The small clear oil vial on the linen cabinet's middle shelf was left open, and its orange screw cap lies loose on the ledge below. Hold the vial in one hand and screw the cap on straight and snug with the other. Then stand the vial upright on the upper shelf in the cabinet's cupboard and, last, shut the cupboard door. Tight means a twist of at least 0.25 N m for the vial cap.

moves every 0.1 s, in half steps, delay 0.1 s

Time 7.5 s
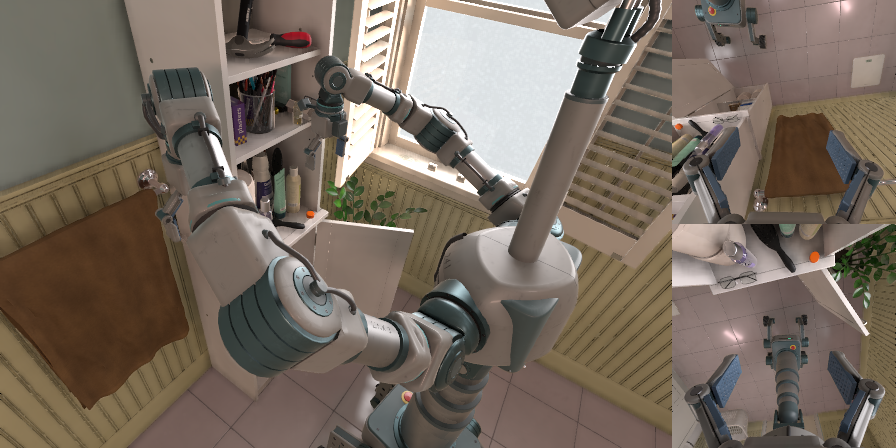C540 R507623462501600500569499572096e578603478 L457605373501600499431500428096e497577309

R504508499 L504508499e497520506
R506500497
L507496499
hold
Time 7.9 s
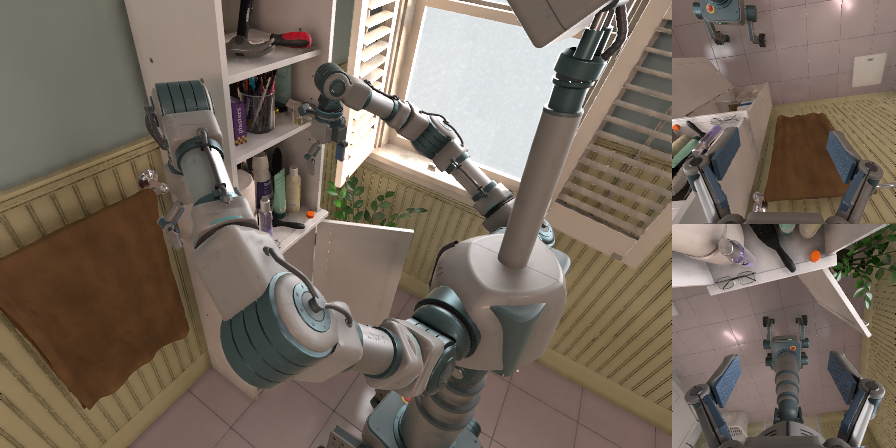C540 R508625462501600500569499572096e578604478 L457607373501600500431500428096e497579308

hold
R501500501
R503502500500502500500 L503498500501500501500
R506510503501506501500e503500503 L504498499503504506500
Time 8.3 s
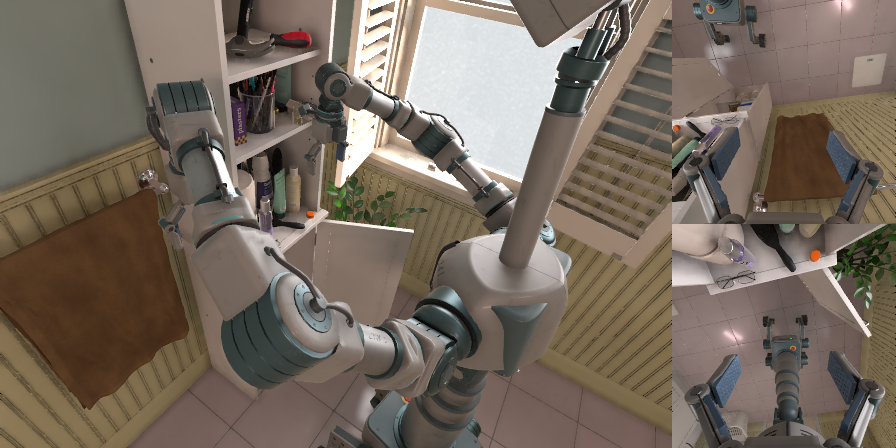C540 R507625462501600500570499572096e578605478 L457607373501600500431500428096e497580308

R507524510503514503460e511500511 L504498501505510511500
R508540520506524503460e520498517 L504500504510516516500
R509552527507532502460e525494517 L504502504512520521500
R511558528507534502460e522498517 L503502503515522524500
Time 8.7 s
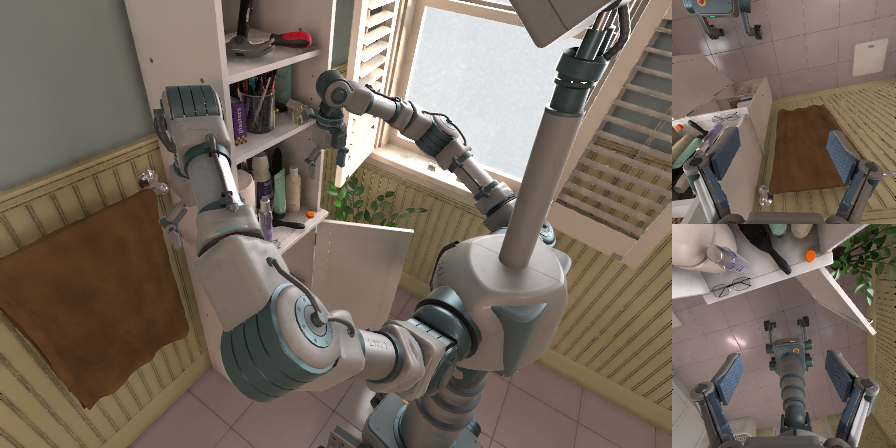C540 R508632465500600503579498562076e583604482 L457608373492600505425497434096e498582303

R511560528506536503473 L504502501515524524500
R509560527507536504500 L503502503515524524500
R509564527507536504500 L504502504515524527500
R509562530508536503500 L504502504515524527500
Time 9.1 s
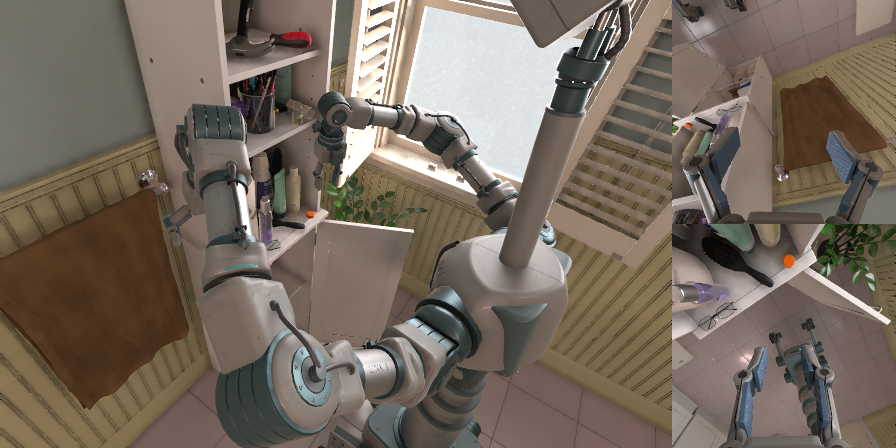C540 R510648472500600509594497535040e587607487 L457609374473594522415487450096e498590293

R511562528507536502500 L506502503515524524500
R511562528507536502500 L504502501515524524500
R509562530508538503500e504520510 L503500503515524524500
R508560528507538504500 L504500504515524524500
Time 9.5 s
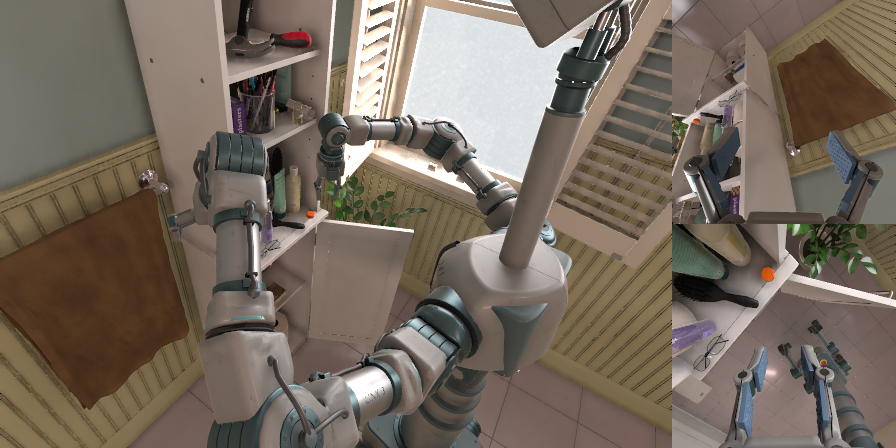C540 R512662478502599515600497508040e589613490 L457610375462584538410476464096e496601285

R509560527507536504500 L504502504515524524500
R508562528508534503500 L504502504517522526500
R501558533507534502500 L504500504515522527500
R487552541504534501500 L507500504514524526500
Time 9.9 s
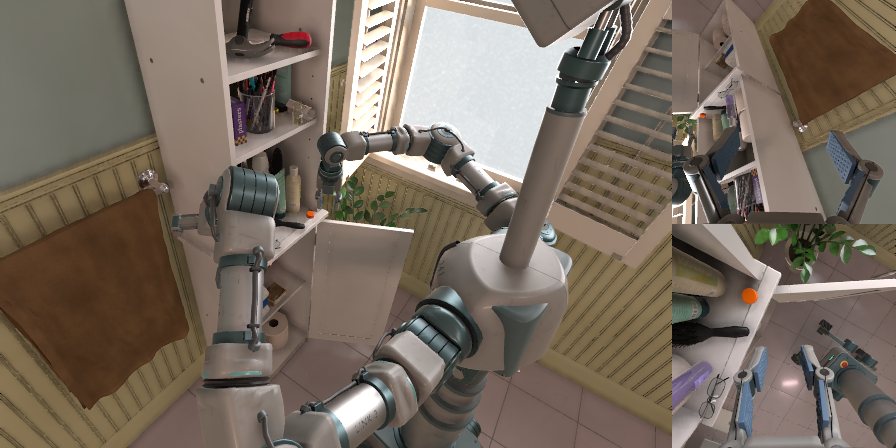C540 R513674484504598520599499484040e588618492 L457611375456573552410464474096e493616280

R472546549503532503500 L507502504515524524500
R458540554501526501500 L506502503515524524500
R452532554501520501500 L504502504515524524500
R460526547501512501500 L504500504515524524500
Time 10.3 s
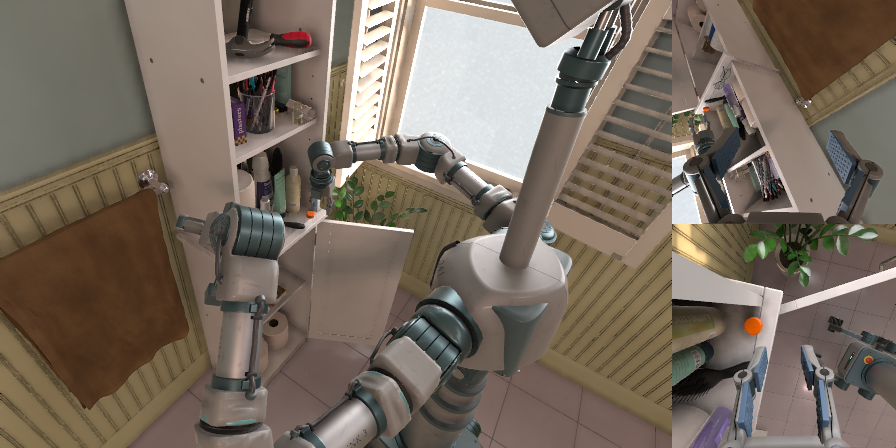C540 R505684495509598520593499463040e580626488 L458612376454557568415450485096e489635280

R470518535501506501500 L506500503515524527500
R483510522 L508500503515524527500
R493502510 L508500503515524524500
R501498504 L508500503515524524500
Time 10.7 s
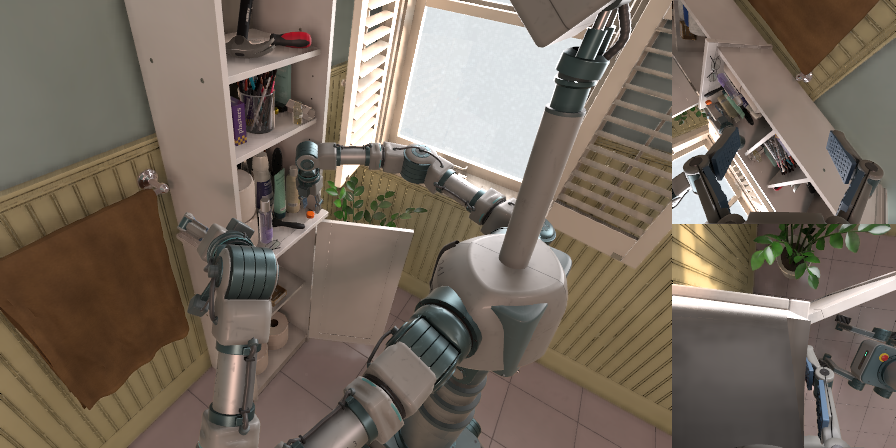C540 R499689501509598520591500458040e574629484 L459613377459540582424435493096e488654284

L507500504515524524460
R503498500 L507500504515524524460e508570520
L506500503517522526460
L507500502517522526460
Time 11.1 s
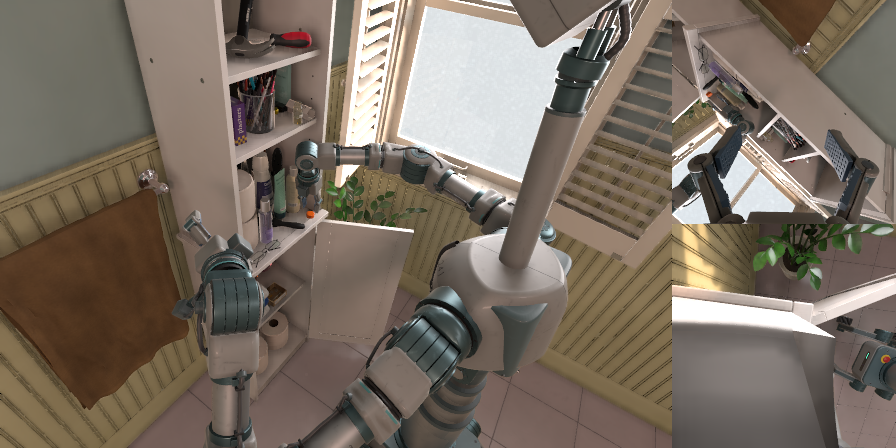C540 R499689502509598520591500459040e575630484 L460613378468523592436423498078e489669289

L508500503514524526466
L508500503514524526500
L508500506514522526500
L510498510511520526500
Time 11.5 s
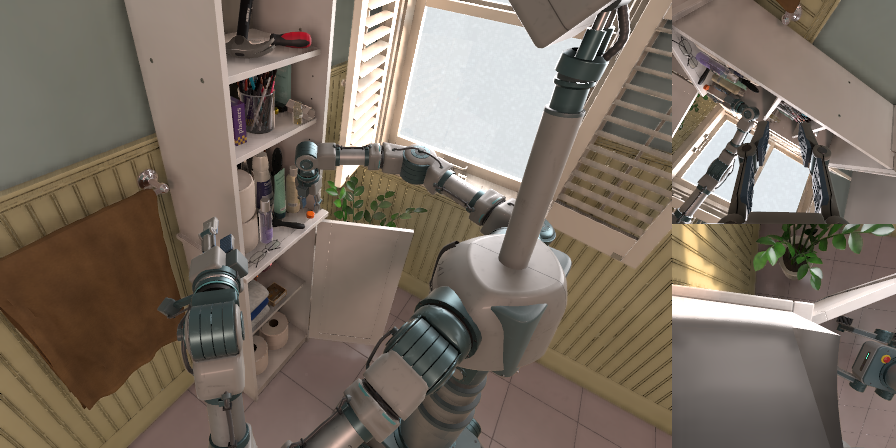C540 R499689502509598520591500459040e575630484 L461614378482508598452412498035e491681295

L512496516510516524500
L512494516504510518500
L510494513500504511500
L507496507500500506500
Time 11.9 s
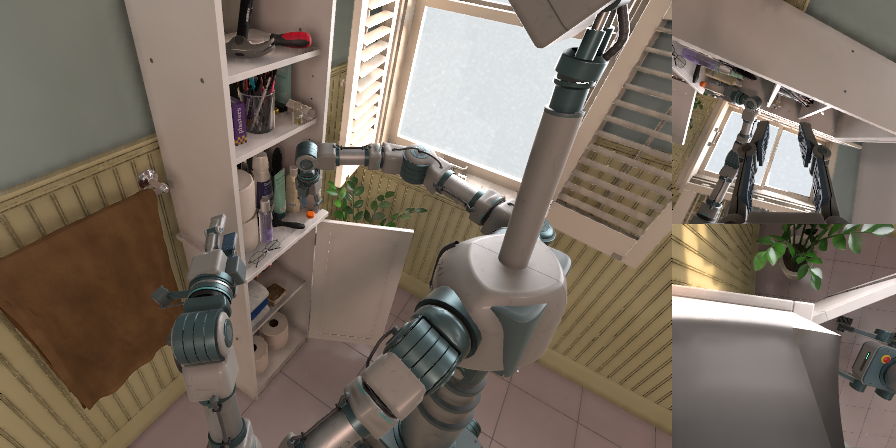C540 R499689502509598520591500459040e575630484 L462614381491501600466406498035e490683299

hold
hold
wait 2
R504496499 L504494499
R507494499 L507492499
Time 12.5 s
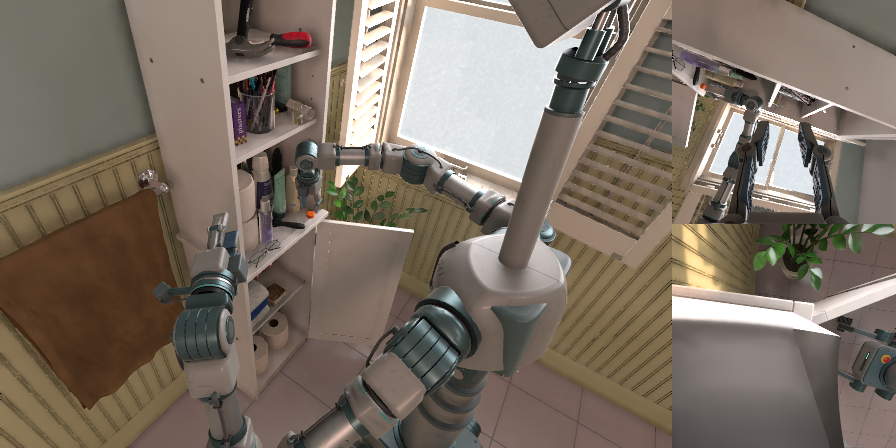C540 R499689502509598520591500459040e575630484 L462614382491501600467406498035e490683299

hold
hold
R503496500
hold
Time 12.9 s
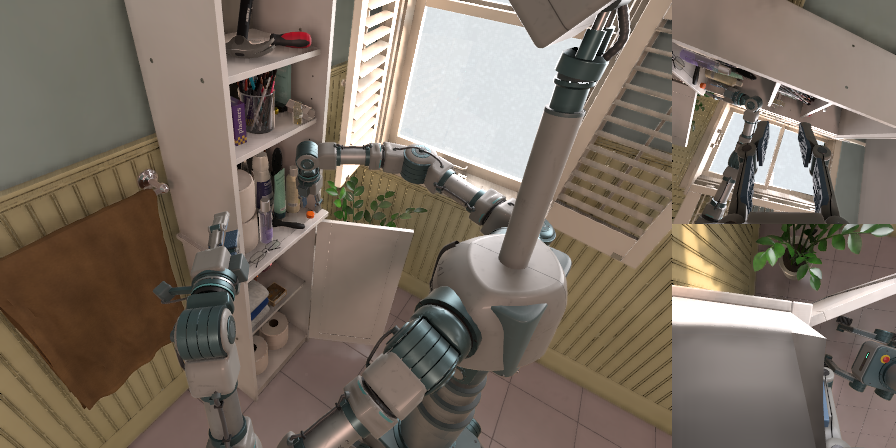C540 R499688502509598520591500459040e575629484 L463613382491501600467406498035e490683299

L504496501
R504502499 L507494510500500506500
R504508499 L511492520498500513500
R503518500 L518490536497502523500
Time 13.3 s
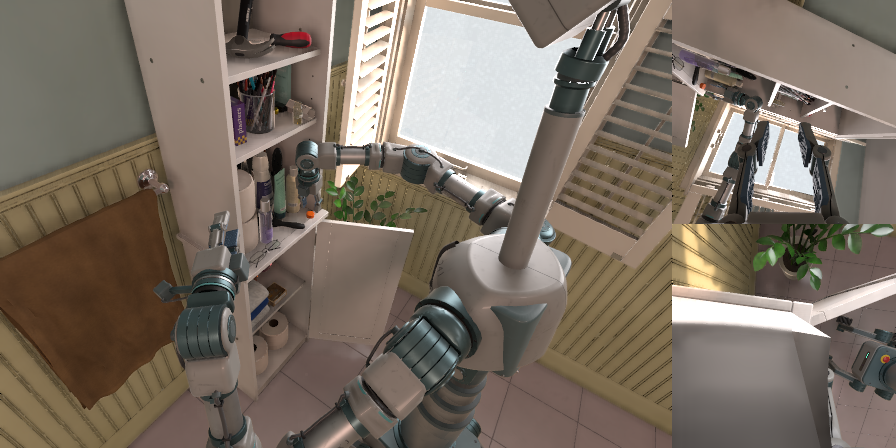C540 R499689501509598520591500459040e575630484 L463613383491500600470405498035e489682299

R503522500 L523486550495502532500
R504522501 L526482558495500535500
R504518504 L527482560495500538500
R506514503 L527482560495500538500
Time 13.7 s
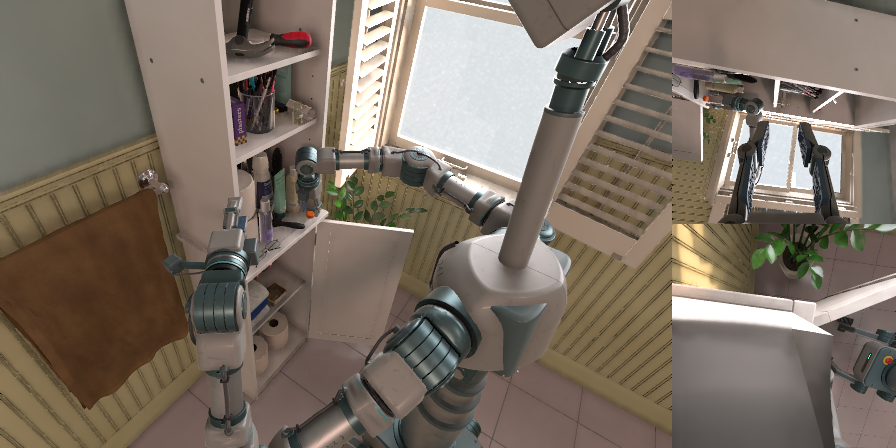C540 R499694502509598520591500459040e575633484 L467610394492502600492400502035e484675300

R504510501500500500476 L527482560495500538500
L527482560495500538500
L527482560495500538500
L527482560495502538500
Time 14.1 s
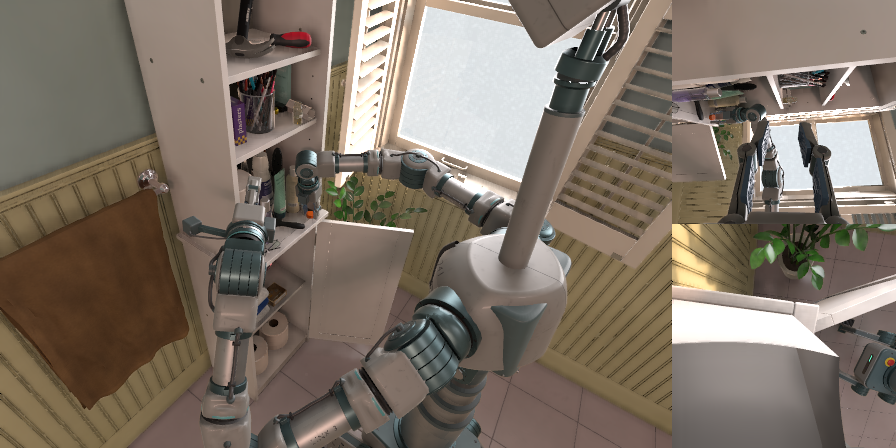C540 R499696502509598520591500459027e575634484 L472607408491504600521402506035e478664303

L527482560497502537500
R503494500 L526482561497500537500
R506490497 L527482563495500538500
R514482492 L529484561495498538500
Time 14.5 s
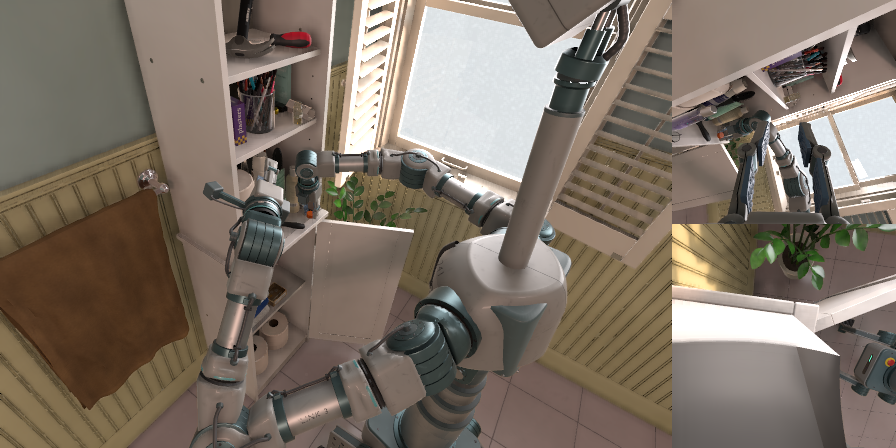C540 R499696502509598520591500459027e575633484 L478604422490505599550414509035e472659316

R526478483 L529488561497496537500
R543478470e532478525 L529492561495490535500
R557482458500498500500e545476532 L527496563494484534500
R566484459499492499500e549484533 L530498563495482532500
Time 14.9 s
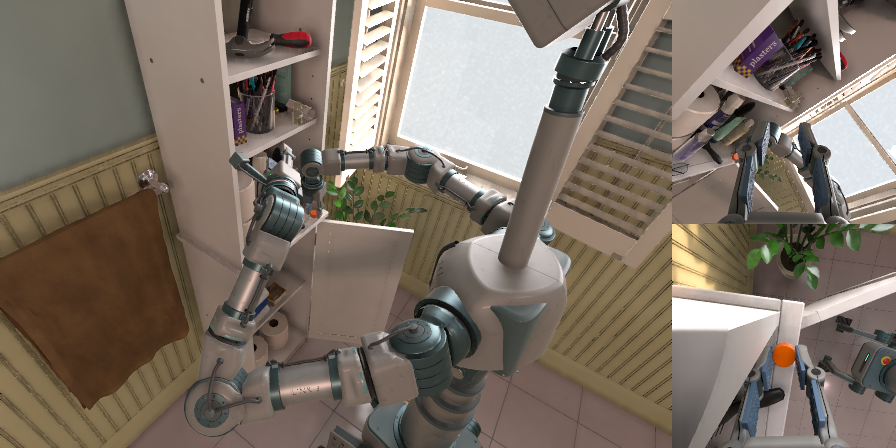C540 R507692496508597521591501459027e583628491 L483603436482506598570430517035e468655332

R566486464499486499500e549488530 L530500563497482534500
R563488476499478499500e550492529 L527500563497480534500
R558490485499470499500e550490526 L526500561497480531500
R555490491499464499500 L527500560497480531500
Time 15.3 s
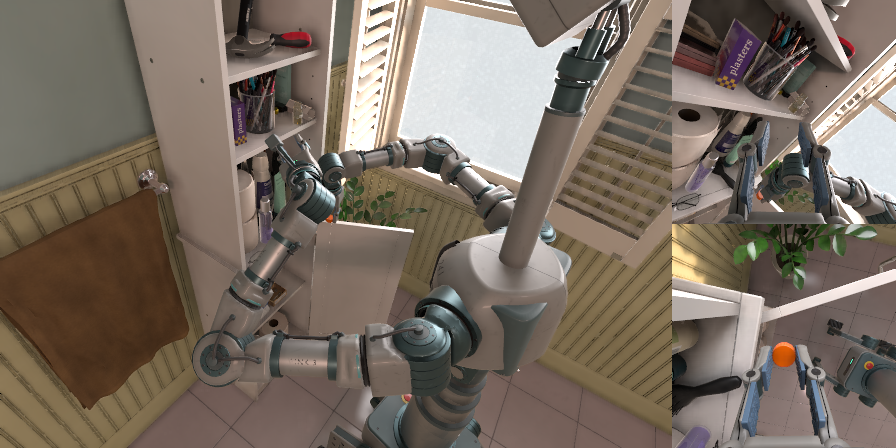C540 R519690491505597522596501472027e595625498 L488604448469503595580447527035e469652350

R554488492499462499500 L527498560495480532500
R555488494499462499500 L527498560495482532500
R555488494500462500500 L529498561495482532500
R552490494501462499500 L527500560497480534500
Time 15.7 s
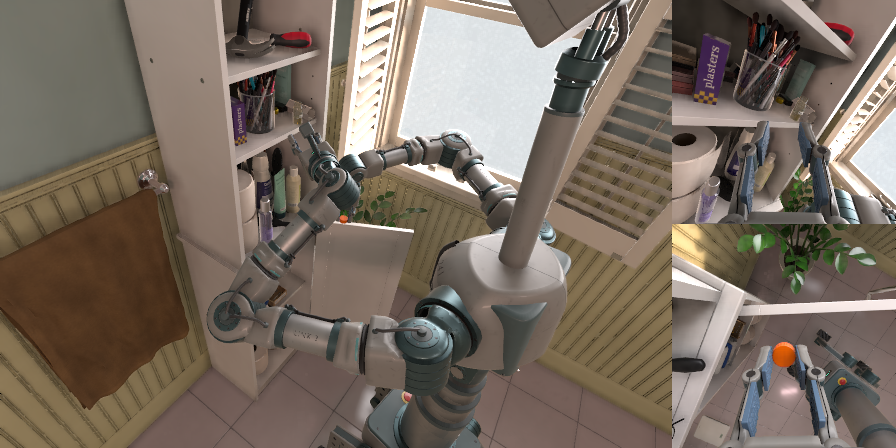C540 R531688489499598522600501503027e608624503 L494604463455496589586471542035e472648366

R552490494501462499500 L527500560498480533500
R554490492499464499500 L524500560497482531500
R554488492499464499500 L522500560495484530500
R551488492501464499500e555496508 L512500555497486523500
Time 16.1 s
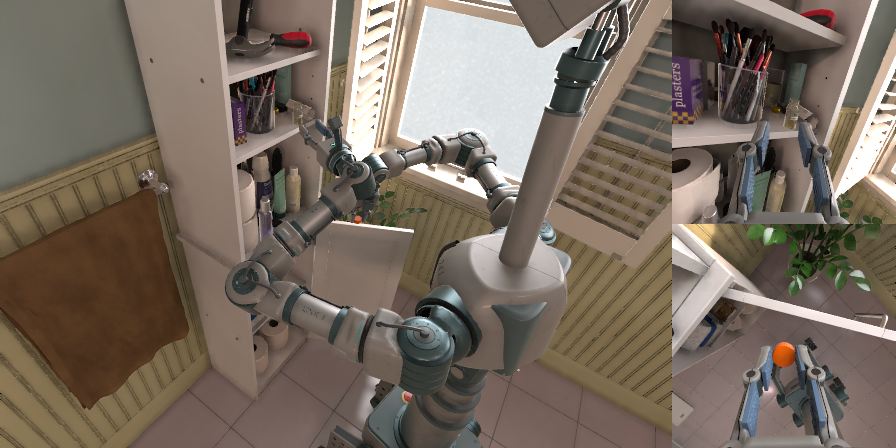C540 R541686488493598521596501527027e621624506 L498605475446488583584491553035e478644380

R548490492501466499500e551494506 L498500549498490516500
R538492491499472499500 L484502544500496508500
R527494493499480499500 L474504536
L474502525500500500500
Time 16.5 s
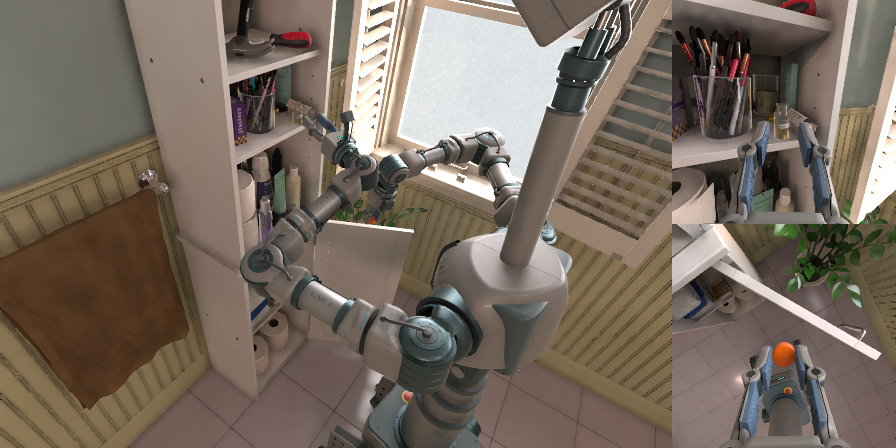C540 R551685487489598519587501549027e631624506 L497605487442483580581500559035e481643386

R503496497 L483500514
hold
hold
R500496497
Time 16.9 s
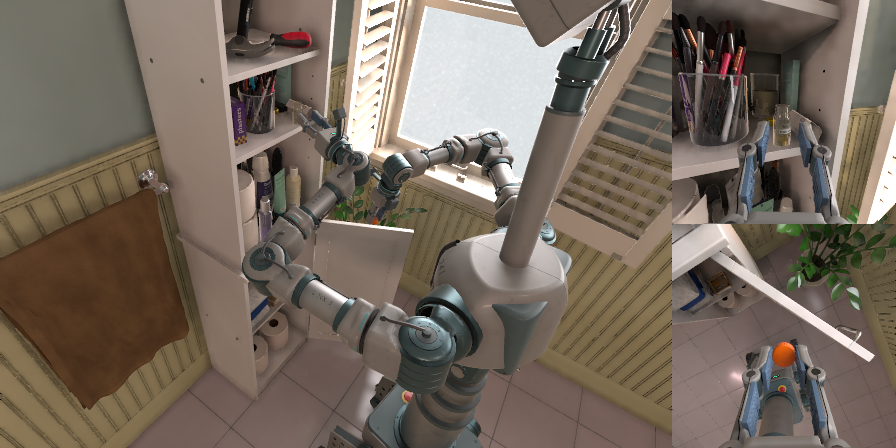C540 R552685487489598518586500551027e632624506 L494606490442483580581500559035e482643386

hold
hold
R497496494 L497498494
hold
hold
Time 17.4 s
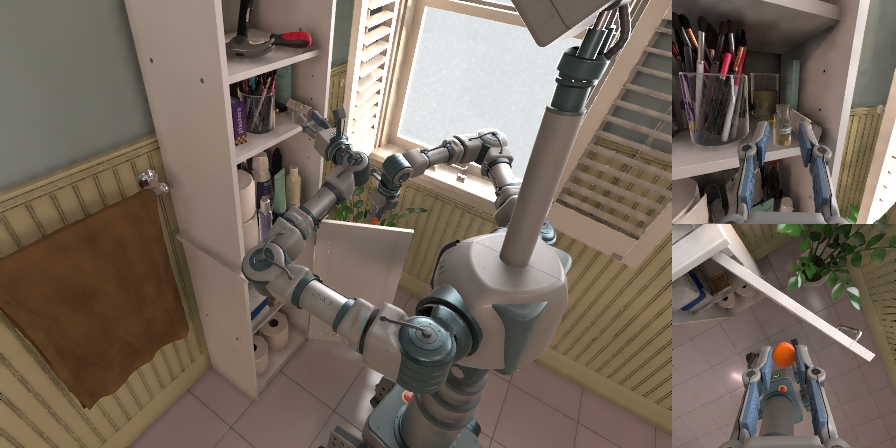C540 R551685487489598518586500551027e631623506 L494606489442483580581500559035e481643386

hold
hold
R500496497500492500500 L496496501
R499496499500482500500 L490496507
R499498499501460501500 L486498517
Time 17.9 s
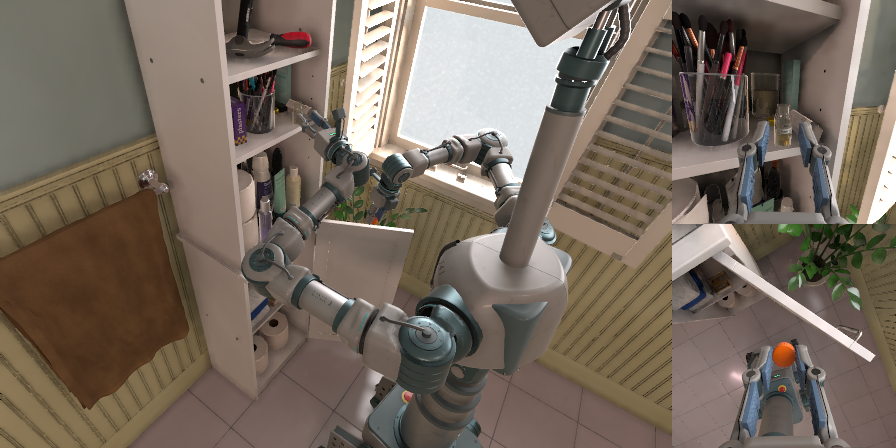C540 R551684487488598518583500556027e632624506 L493606491442483580581500559035e481643386

R500498497501438501500 L478500524
R501496496501422499500 L478500527
R499496496501412499500e527508502 L478498524
R499496496501408501500 L483498520
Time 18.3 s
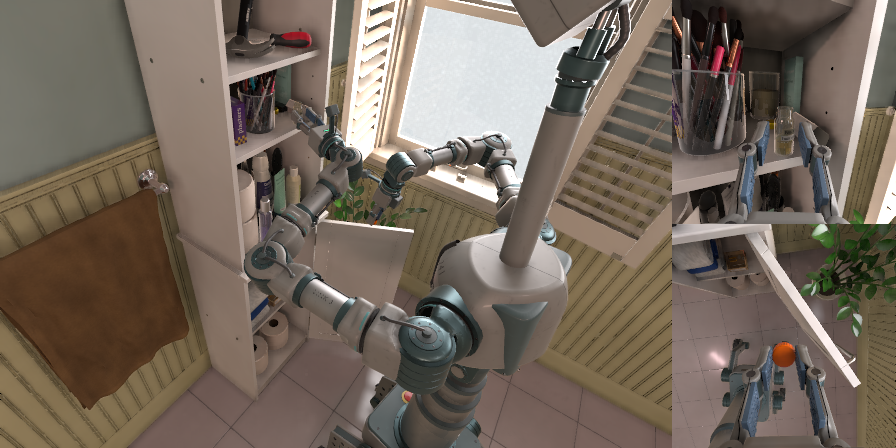C540 R551685487481598511549500587027e637626507 L489607496442483580581500559035e483643388

R500496494501406501500 L486496514500500500480
R500498494501406499500 L493496507
R500498497501406499500e499510501
R501496496503406500500 L500498497
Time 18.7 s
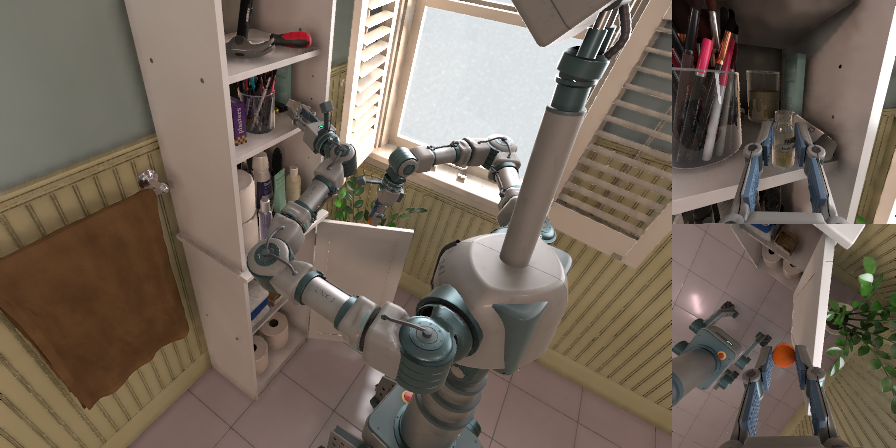C540 R551685486479598496482500598027e640628507 L486607499442483580581500559025e483643389

R501496496503406500500
R500496494501406499500e477508502 L499496496
R501498496501406499500 L499492496
R501498496503406500500e467502501 L506486489
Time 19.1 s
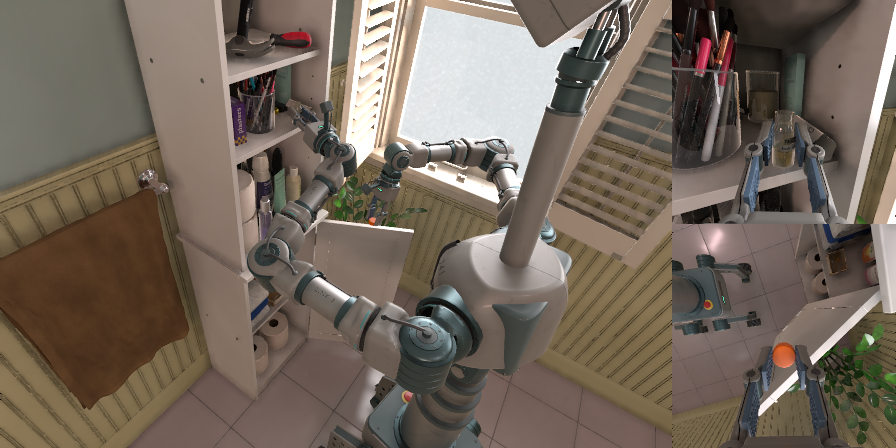C540 R551684486486598483423500564027e637630507 L486607499442483580581500559025e483642389

R501498496501408501500 L515482478
R501496496501412501500 L529480455
R503496497501418499500 L542486437
R501496496501430499500e469500500 L551492426
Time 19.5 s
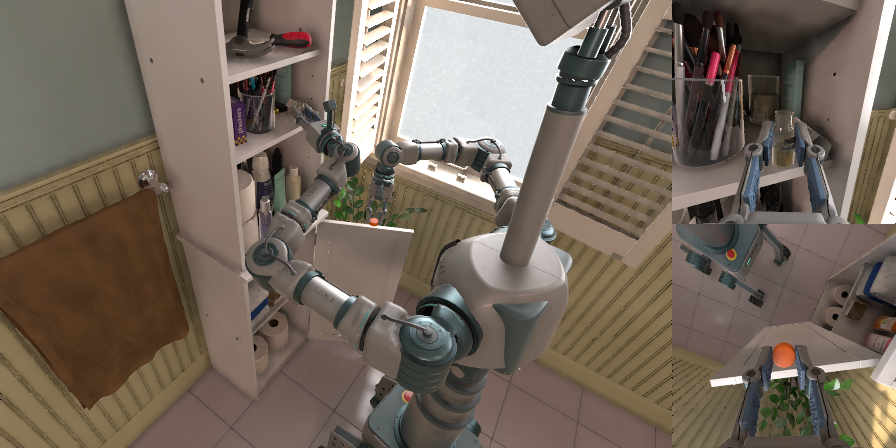C540 R552685486501598478400500494027e630631507 L492604491442483580581500559025e482641386

R500496497503444500500 L554500423500504500500
R500494497503454500500 L549520433500510500500
R499488496500460500500 L545542446500518500500
R497484491500462500500 L536566460500528500500
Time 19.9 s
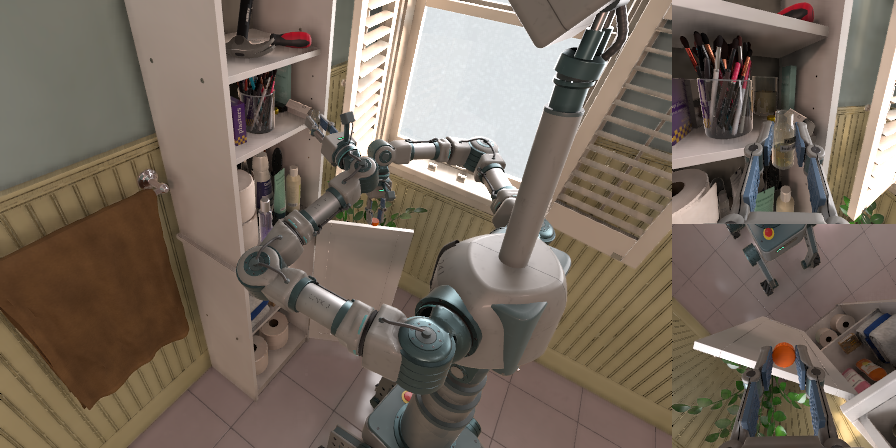C540 R552684485509598480409500459027e626631507 L503608477448483584585500552025e478646380

R493476487500464500500 L530582471500536500500
R490472487501464499500e473486495 L527592474500538500500
R492470486501462499500e472482494 L529592472500540500500
R492470486500462500500 L532592472500540500500
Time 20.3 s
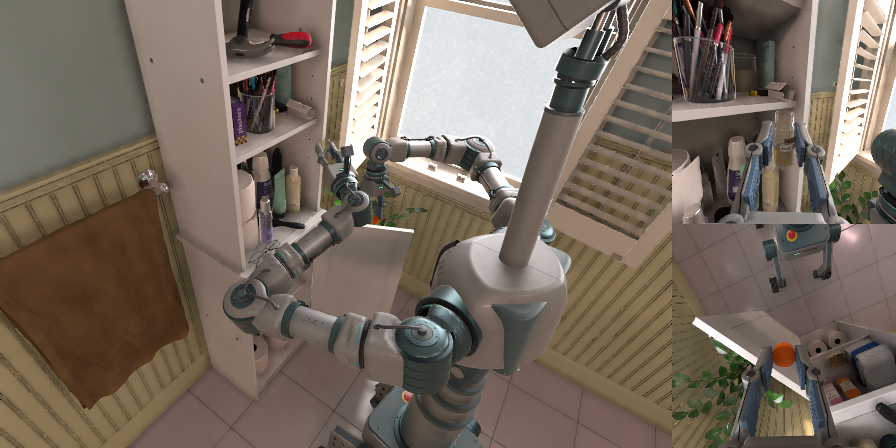C540 R550680484514598483422500438027e621628506 L508625472469483594595500531025e473659363

R492470486500462500500 L532592472500540500500
R493470487500462500500 L530594474500540500500
R492470489501462501500 L529594472500540500500
R492470486501462499500 L529592472500540500500
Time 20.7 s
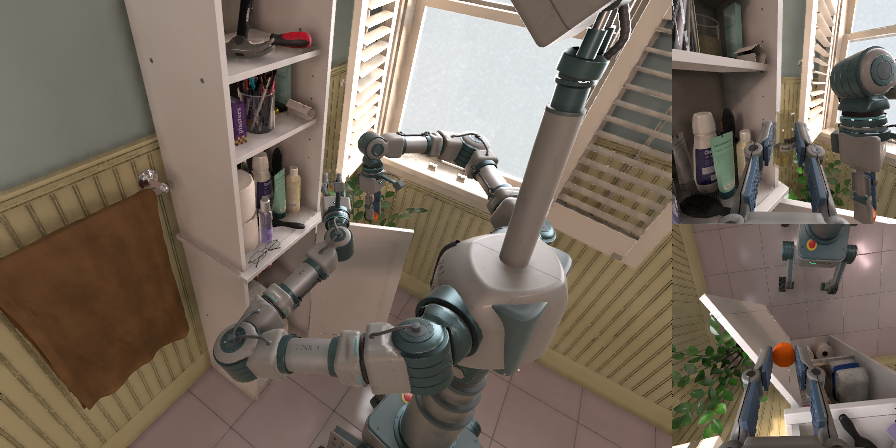C540 R548673481518598487443499418027e616626505 L515645467497483598600500503025e474671346

R492472486501462499500 L529590472500540500500
R489474483500462500500e472484491 L529592472500538500500e518536466
R483478477500462500500e471472487 L530592474499538501500e546574455
R475486466500464500500e459468481 L530592474499540501500e566594461
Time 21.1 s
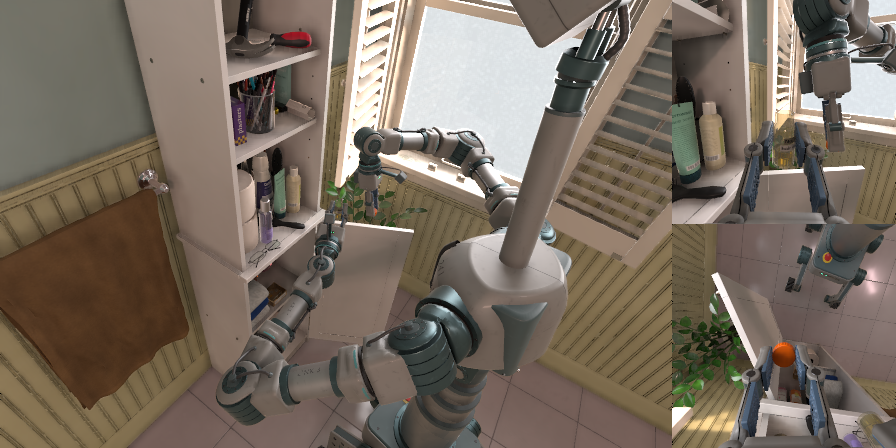C540 R545668477521598494472500404027e610622503 L522668461529484595596500471025e480684335

R467494454501464501500e448480478 L527582468501538499500e560576473
R461504448501462501500e440496478 L526576475500532500500e541550488
R456506446500462500500e435500474 L520556483500524500500
R456506443500462500500 L513530490500514500500
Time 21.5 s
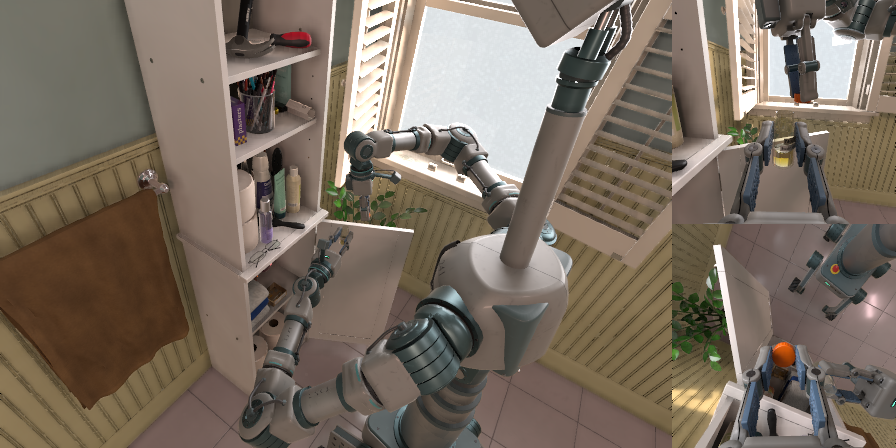C540 R536668467522598500500500400027e598618498 L527684456550483585586500450025e490696330

R458506443500464500500 L509512494500508500500
R464504451499468501500
R471504461499474501500 L501498499
R483500477500484503500
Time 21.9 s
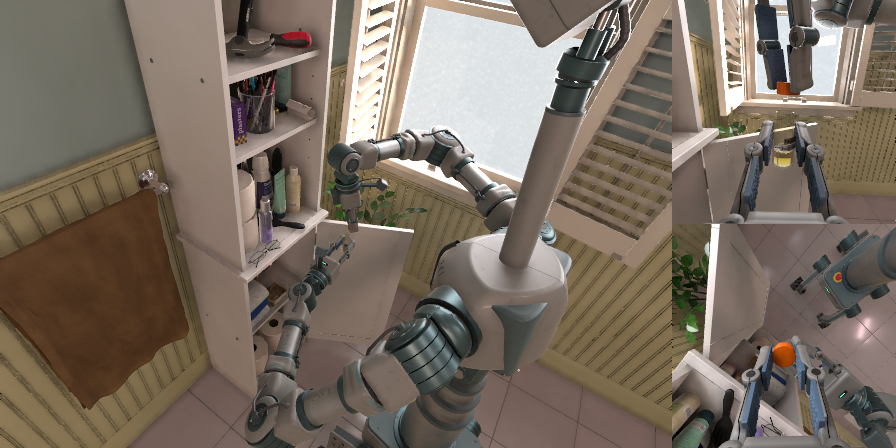C540 R528670457522598505524500403027e587619491 L527686455553482583584500446025e490697330

R495498489
hold
R503498500500500500500
hold
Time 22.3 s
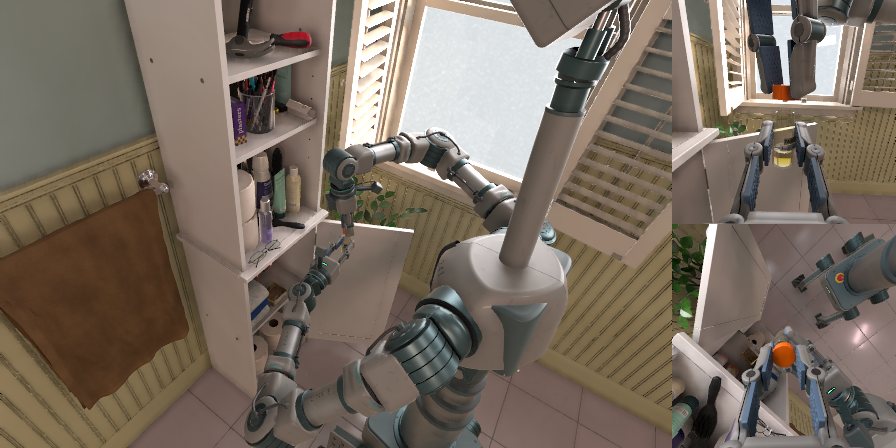C540 R527670455521598506527500404027e586620491 L527686455553483583585500447025e490697330

hold
hold
hold
R506498500 L504496501
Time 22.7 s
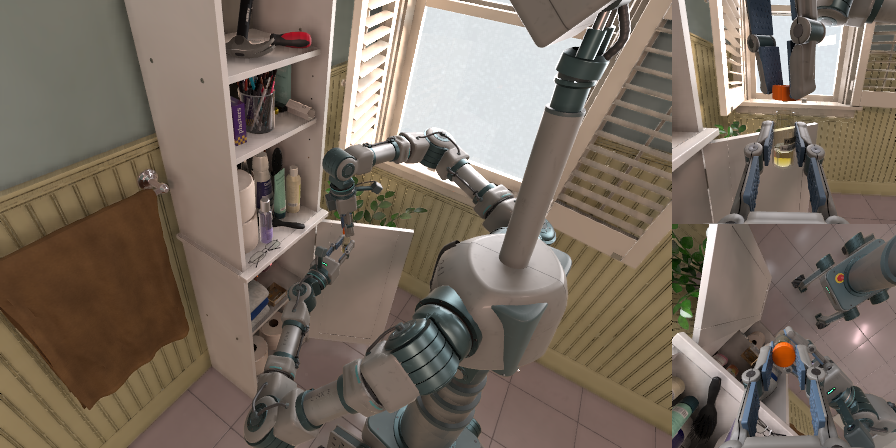C540 R527670455521598506527500404027e586620491 L527686455553483583585500447025e490697330

R507498502 L506496503
hold
L504498501
hold
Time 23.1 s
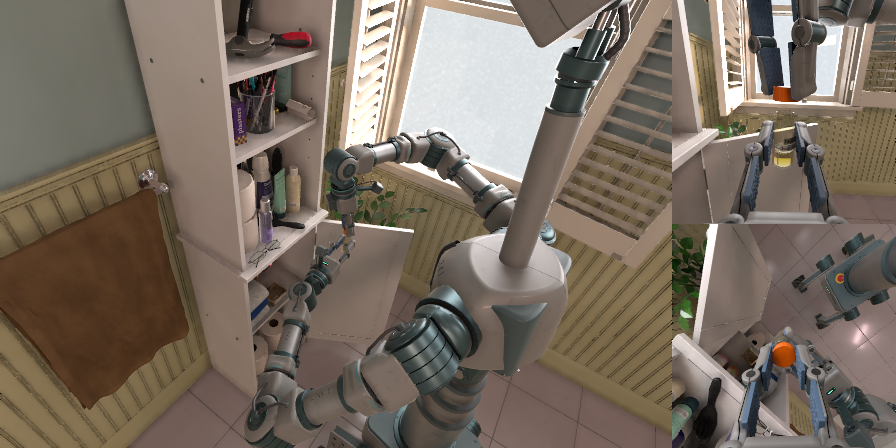C540 R527670456521598506527500404027e586620491 L528685455553483583585500447025e490697331

hold
R504498501
R504502504
R504508504
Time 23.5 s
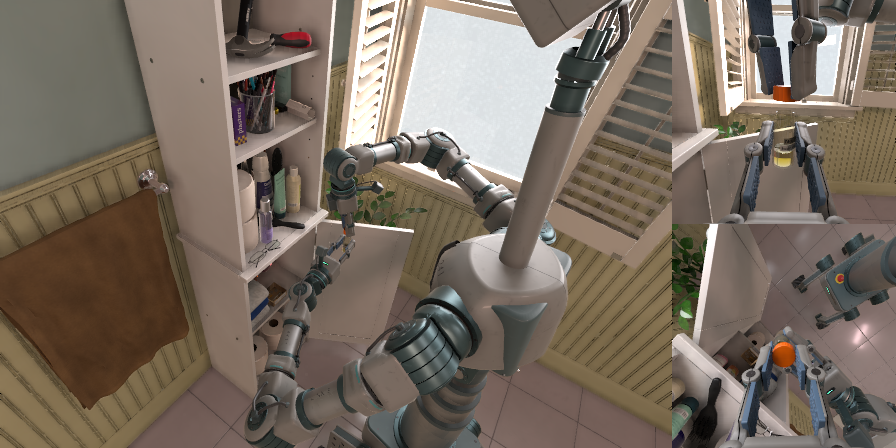C540 R527670456521598506527500404027e586620491 L528686455553483583585500447025e490697331

R504512504
R503512503
R503514500e497506500
R503512500e496504499
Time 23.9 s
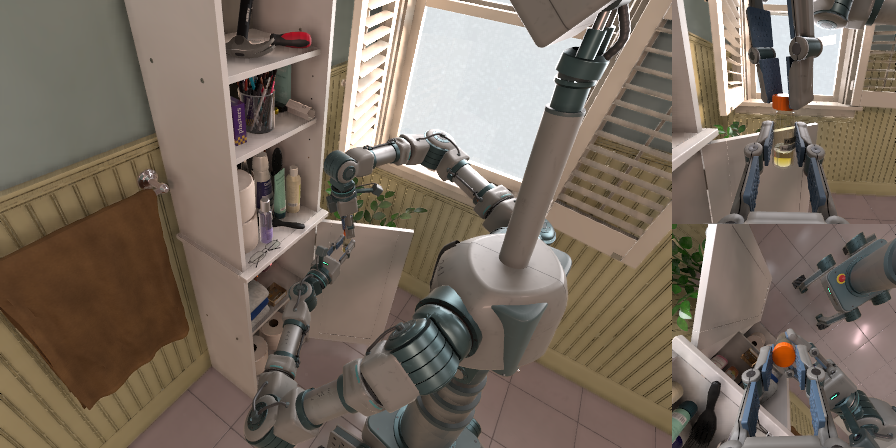C540 R528673456521598506527500404027e587621492 L528686455553483583585500447025e490697331

R503510500500502500500e497508500
R503504500500516500500e501504501
R503502500500534500500
R503502500499560501500
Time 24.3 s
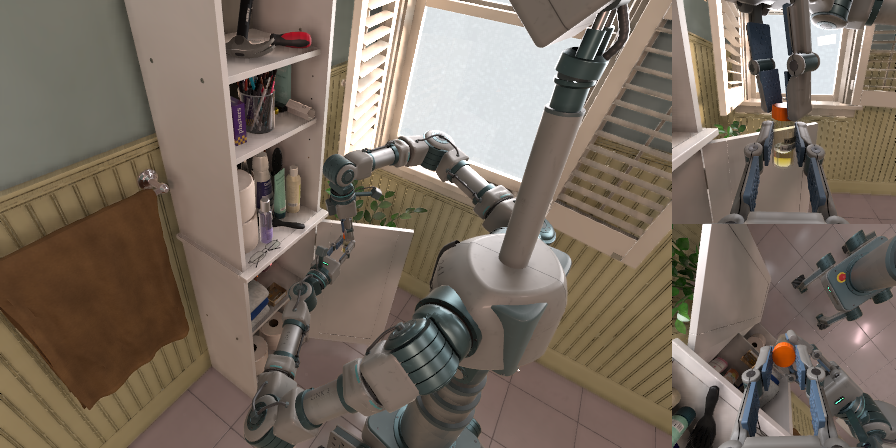C540 R528675457522598503515500401027e587622492 L528686455553483583585500447025e490697331

R503502500499582501500e513508510 L501496501500500500500
R504500501499594501500
R504500501499596501500e527500516
R506500500499598501500
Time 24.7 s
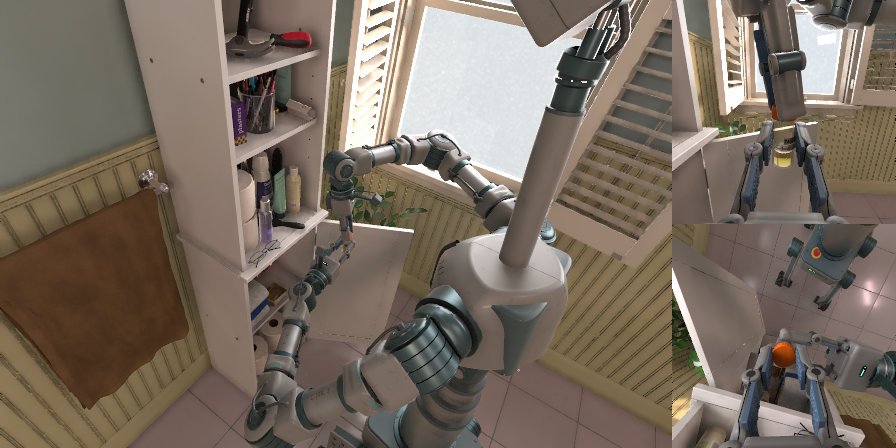C540 R528676457519598489451500413027e591622495 L528686455553483583585500447025e490697331

R504500499500598500500e528494515
R504500499500598500500 L503494500
R504500499499598501500
R504500499499598501500e537488512
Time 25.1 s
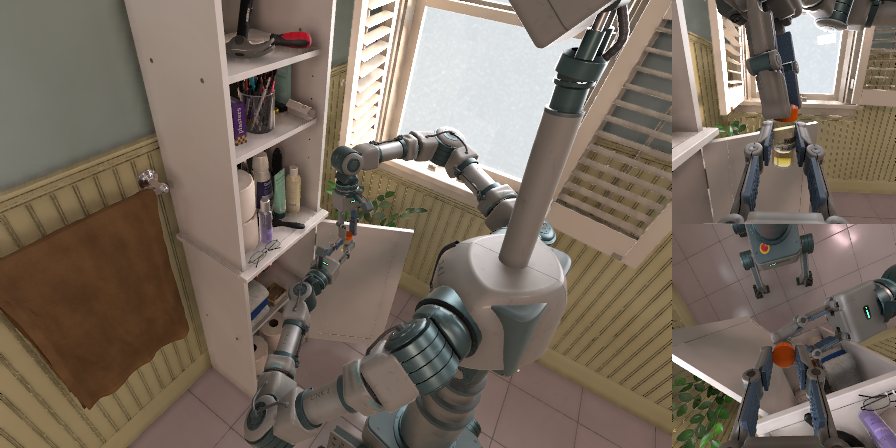C540 R528676457509598480409500459027e599621498 L527686455553483583585500447025e490697331

R504500499499600501500
R504500496500600500500
R503502497500598500500e527480505
R503502497499598501500
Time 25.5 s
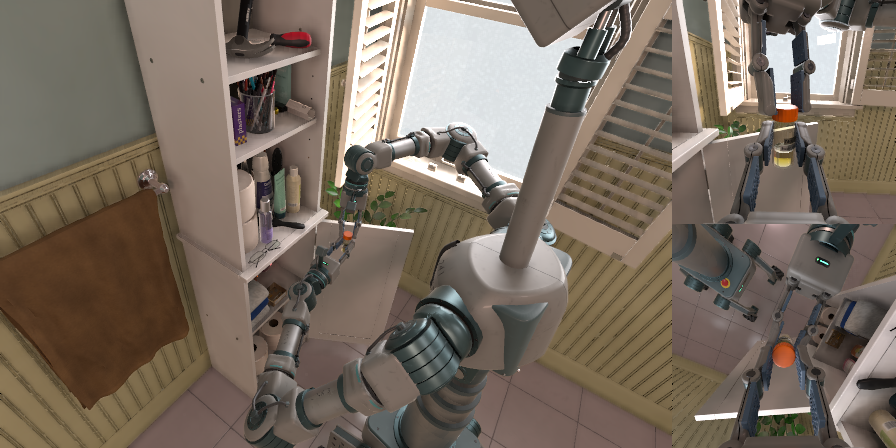C540 R528676457492598480408500539027e606616500 L527686455553483583584500446025e490697331

R503500497499598501500
R504502496499598501500e509470492
R501502496500598500500
R501502496500598500500
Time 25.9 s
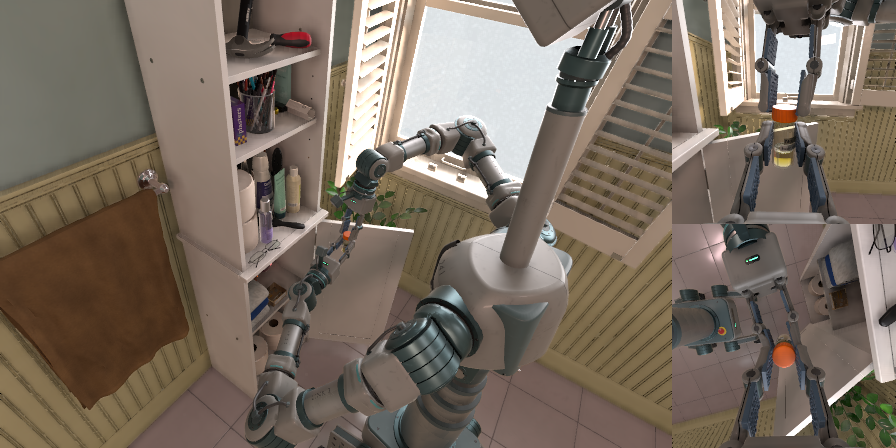C540 R529676457481598489449500586027e609609499 L528686455553483583584500446025e490697331

R501500496499598501500e488464481
R501502496499598501500
R501502496500598500500
R500502497500598500500e464468468
